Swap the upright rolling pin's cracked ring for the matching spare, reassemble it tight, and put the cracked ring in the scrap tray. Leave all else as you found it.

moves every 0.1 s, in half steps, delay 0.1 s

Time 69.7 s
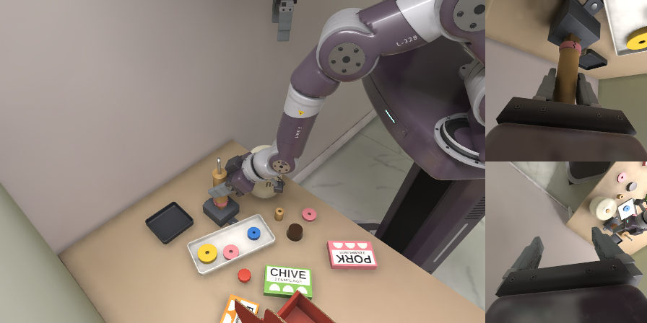C546 R527598460501600500506500400094e577493452 L486670391432571521471500404040e543562373

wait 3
L502484499
L502466499
L500442500
L502424499
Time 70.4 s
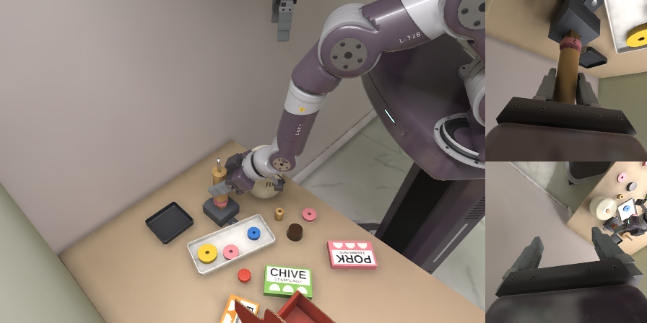C546 R527598460501600500506500400094e577493452 L486668391432571521471500404040e544560372

L502410499
L500402500
L500398500
L500400500
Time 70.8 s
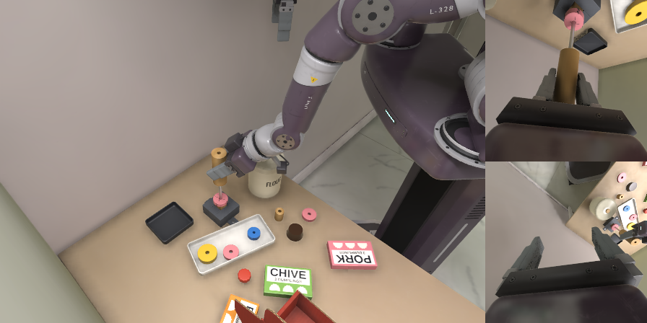C546 R527598460501600500506500400094e577493452 L486650391432571521471500404040e549544371

L500412500
L498428497500498500500
L487456480500494500500
L473484460500490500500
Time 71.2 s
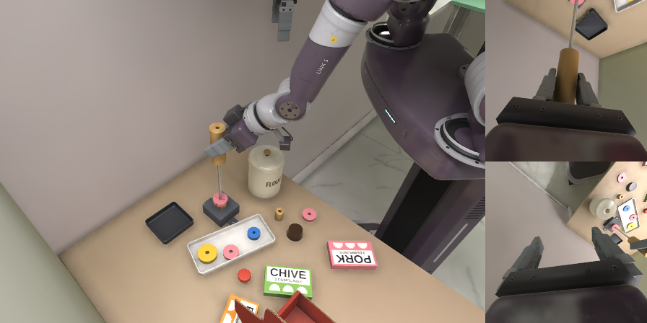C546 R527598460501600500506500400094e577493452 L485632390432571521471500404040e556529369

L459512439500484500500
L449532424500480500500
L448548419500480500500
L449556421498480501500
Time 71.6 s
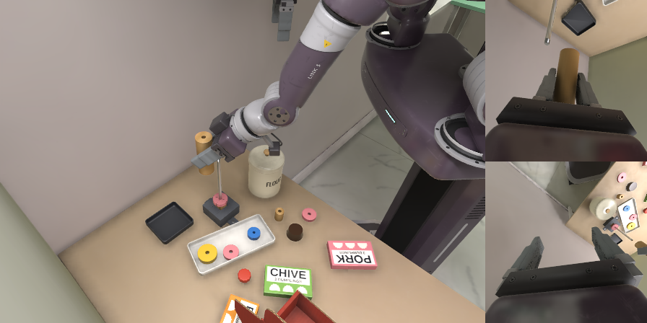C546 R527598460501600500506500400094e577493452 L479632381431571515479500402040e551532364

L452564426499482503500
L456570431499484503500
L460578438498486501500
L468586445500488500500
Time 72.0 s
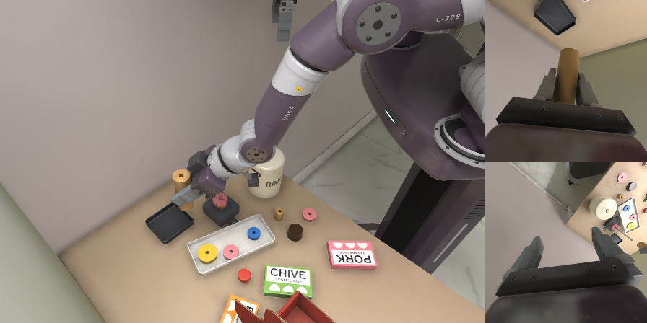C546 R527598460501600500506500400094e578493452 L466647364430571505493501400040e542545358

L473592453500490500500
L477596462499492503500
L484598472499494503500
L491596480500494500500
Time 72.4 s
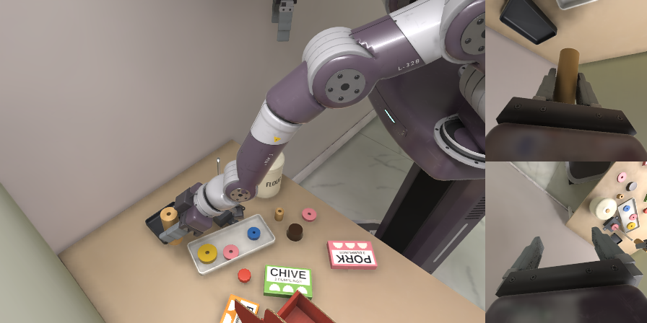C546 R527598460501600500506500400094e578493452 L459666354430571500500500400040e535564354

L498580489
L501558497
L503538501
L503524501
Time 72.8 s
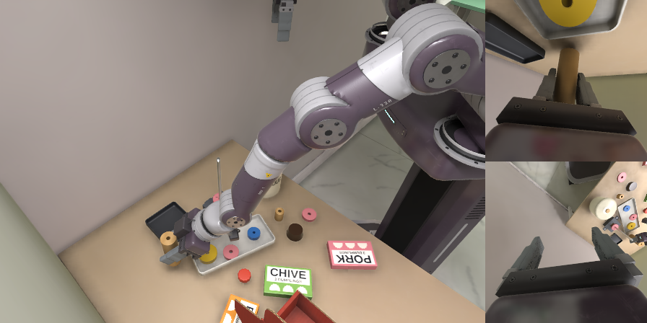C546 R527598460501600500506500400094e578493452 L458683351430571498503500400040e533581353

hold
L503502501
hold
hold
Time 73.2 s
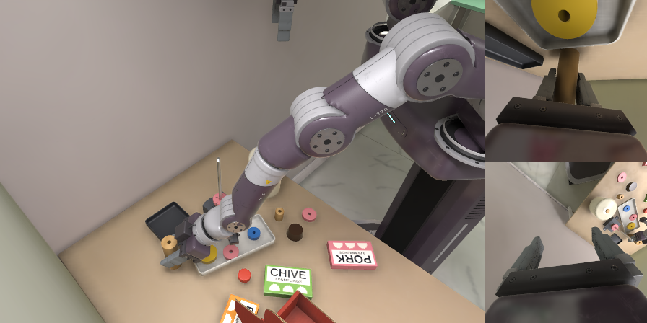C546 R527598460501600500506500400094e578493452 L458686351429571498503500400040e533585353

L503500501500500500511
hold
hold
L501496502
hold
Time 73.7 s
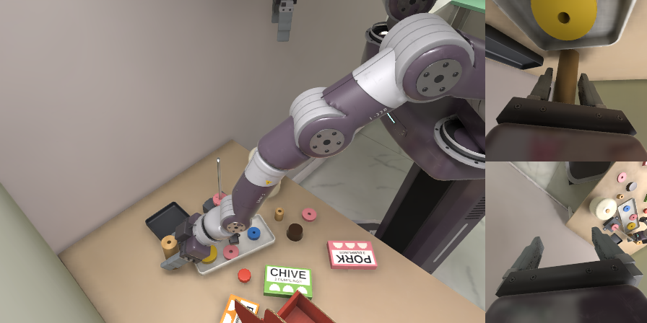C546 R527598460501600500506500400094e577493452 L458686351430571498503500400051e533585353

hold
hold
hold
L517498500
L534498501
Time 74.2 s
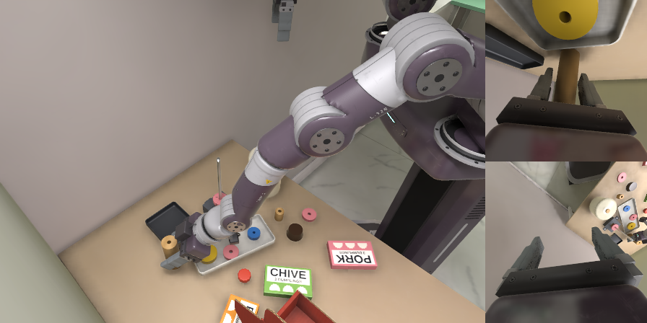C546 R527598460501600500506500400094e578493452 L458686351430571498503500400051e533585353

L549498501
L555496504500502500506
L558482511
Re498502501 L560468525500504500500e522456512
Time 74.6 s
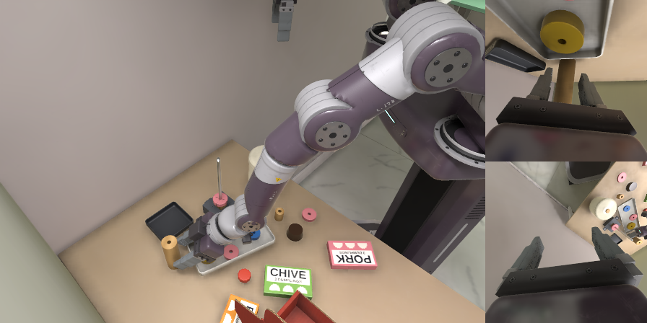C546 R527598460501600500506500400094e578493452 L465686351430571498503500400052e535581353

L567464546500510500500
L572470564500516500500
L574478578500520500500
L573484586500522500500
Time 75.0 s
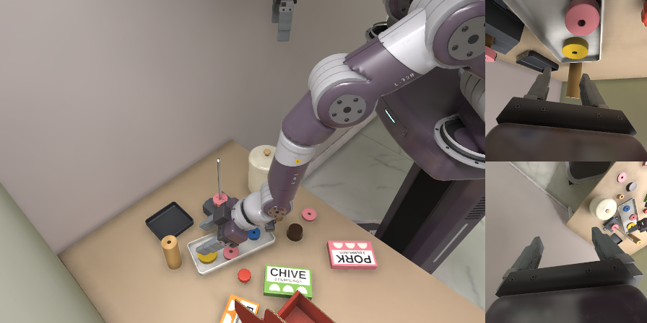C546 R527597460501600500506500400094e578494452 L480679360430571503496500400057e540572357

L567492592501524502500
L560498592501526502500
L545506581500524500500
L528512563502520499500
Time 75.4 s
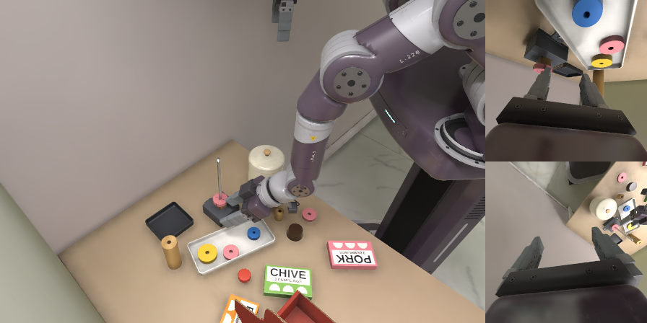C546 R527598460501600500506500400094e577494452 L494678378430571514480500402057e544568368

L499510542
L478504522
L481500508500502500500
hold
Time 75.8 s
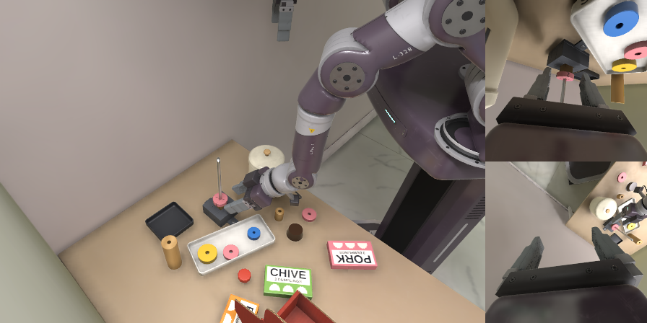C546 R527598460501600500506500400094e577494452 L495680388432571520472500404057e545570372

hold
hold
hold
hold
L490500500
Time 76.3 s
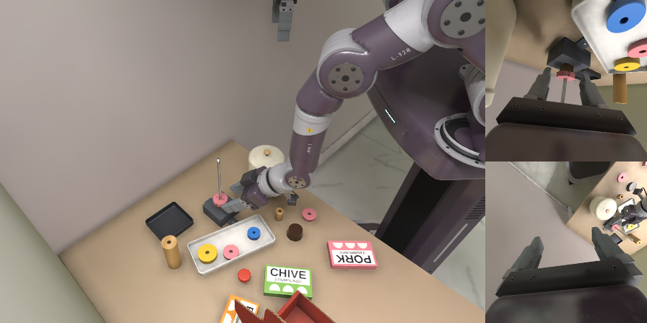C546 R527598460501600500506500400094e578494452 L495680388432571521471500404057e545570372

L477500501
L467500505
L464498507
L471498507
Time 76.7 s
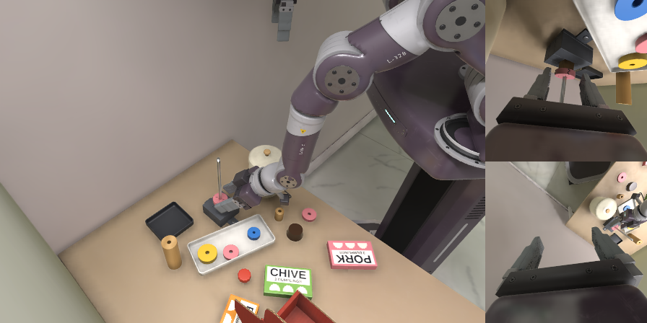C546 R527598460501600500506500400094e577494452 L489680389432571521471500404057e543571372

L480496506
hold
hold
hold
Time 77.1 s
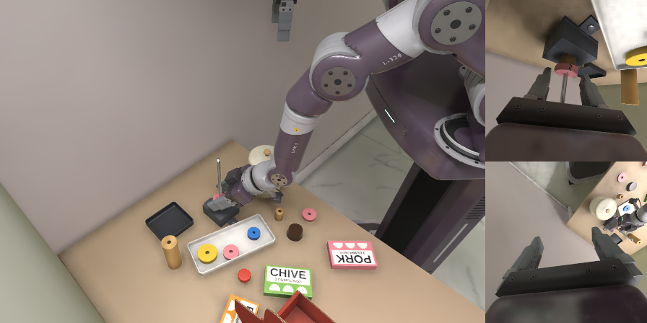C546 R527598460501600500506500400094e578494452 L485680390432571521471500404057e542572372

L502498499500500500477
hold
hold
hold
hold
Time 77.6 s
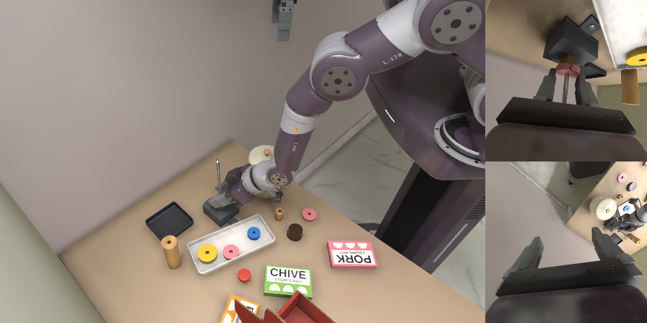C546 R527598460501600500506500400094e578494452 L485680390433571521471500404039e542572372

L502500499500500500494
hold
hold
L502484499
L502464496
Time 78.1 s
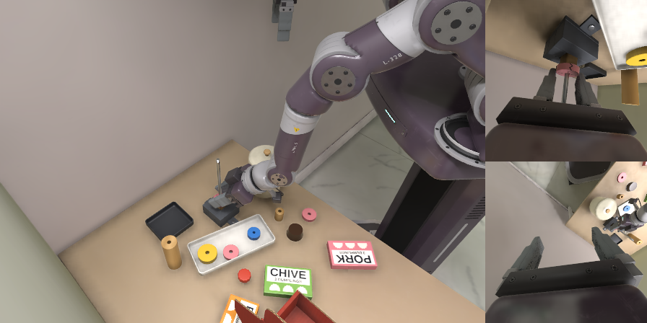C546 R527598460501600500506500400094e577494452 L485680390433571521471500404039e542572372

L501438497
L502418499
L502402499
L500394500
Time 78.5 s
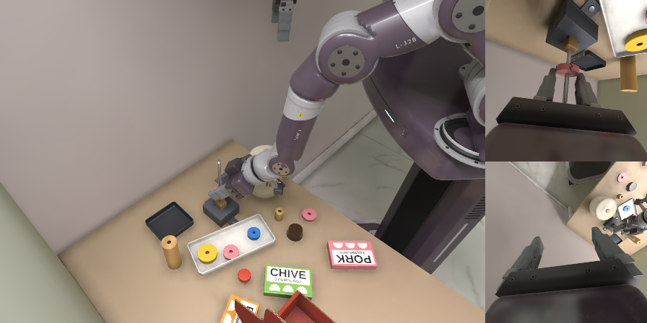C546 R527598460501600500506500400094e577494452 L486669390433571521471500404039e544561372

L500394500
L500396500
L500406500
L496422498
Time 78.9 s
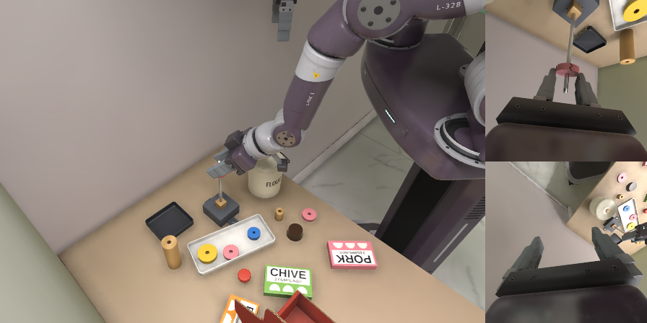C546 R527598460501600500506500400094e577494452 L486650390433571521471500404039e550541370

L478452493
L458482487500498500500
L435516479500496500500
L420540474
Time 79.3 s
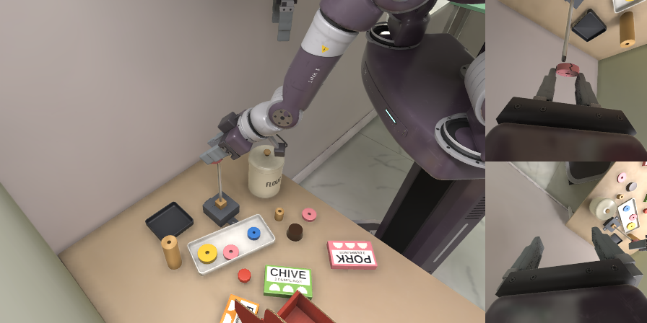C546 R527597460501600500506500400094e577494452 L481637388433571521471500404039e552534368

L419558473
L424568474498502501500
L435578479498506501500
L444584482501508502500
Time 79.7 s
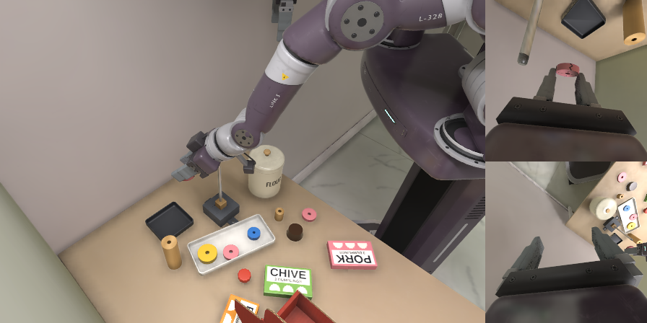C546 R527598460501600500506500400094e578494452 L465648384433572520472500404039e540548365

L456592484501508502500
L465598487501508502500
L476598492499506503500
L487592495499504503500
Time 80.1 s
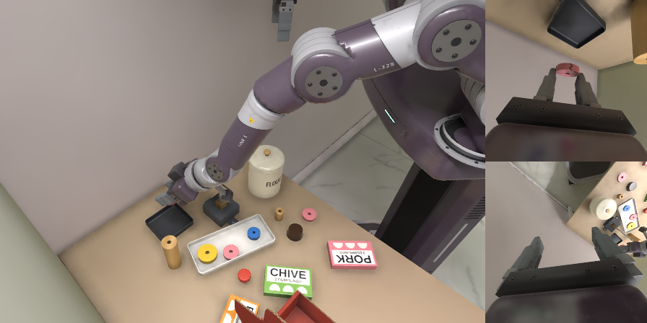C546 R527598460501600500506500400094e578494452 L454668381434571524466501406039e531568362

L496574498501504502500
L502550499
L503524501
hold
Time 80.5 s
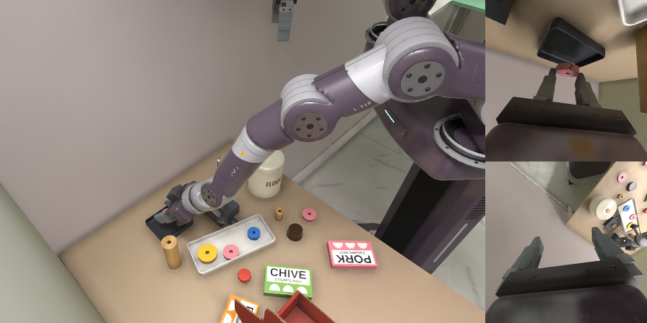C546 R527598460501600500506500400094e578493452 L452682380434571526464500407039e530585361

hold
hold
L500510500
L500524500
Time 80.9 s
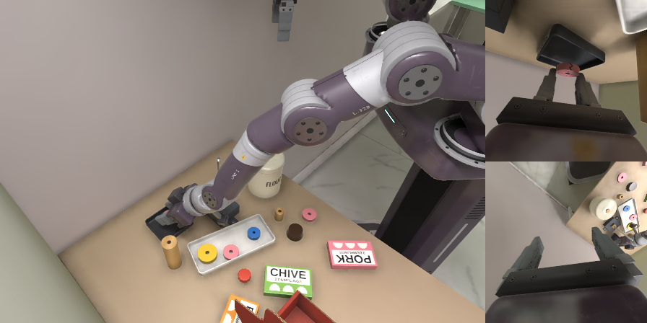C546 R527598460501600500506500400094e578494452 L452685380434571526464500407039e530586361

L502530499498500501500
L502524499
L503518501
L503514501
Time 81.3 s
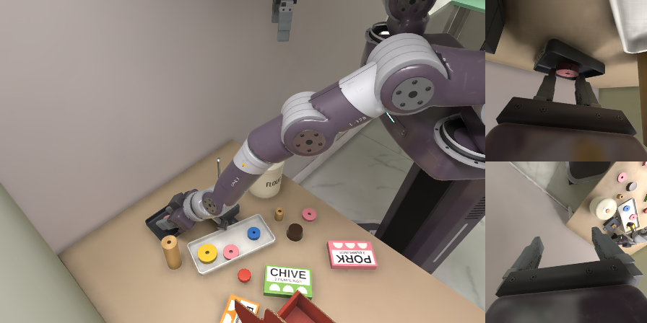C546 R527598460501600500506500400094e578494452 L452691380434571526464500407039e530592361

L500506500
hold
hold
L503498501502500499510
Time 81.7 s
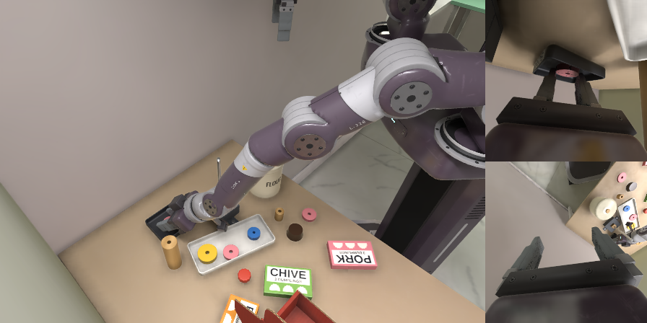C546 R527598460501600500506500400094e578494452 L452692380434571525464499407039e531595361

hold
hold
L502496499
hold
hold
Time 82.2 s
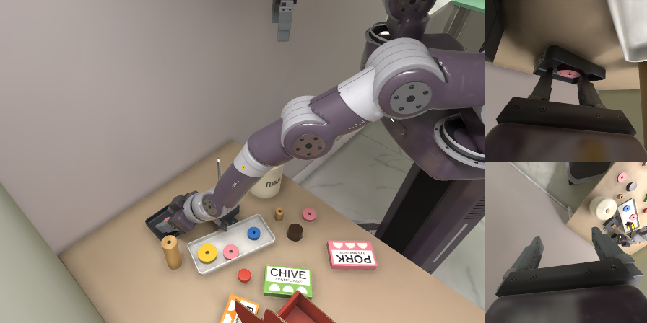C546 R527598460501600500506500400094e578494452 L452692380434571526464500407049e531594361

hold
hold
L508478497
L515458494500500500460
L533446485500502500460
